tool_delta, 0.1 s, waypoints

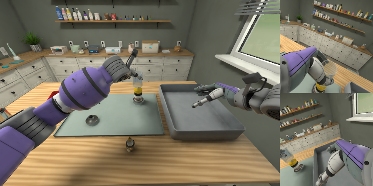R 233 261 338, -67 64 37, 48 0 88, 96, tips 15 -12 123, 21 106 124, 4 106 125, -13 107 122. L -19 246 504, 60 63 49, 63 0 -78, 51, tips 15 -11 124, 23 -77 125, 7 -77 125, -10 -43 56. Base. Head 1 35. Camera 435, 0 58 81, 100 0 0

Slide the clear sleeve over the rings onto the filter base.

R500500500499500499500t500500500i500500500m500500500r500500500 L473504527500500500485t501481498i499508499m500509498r500501500 B500500500 E497495
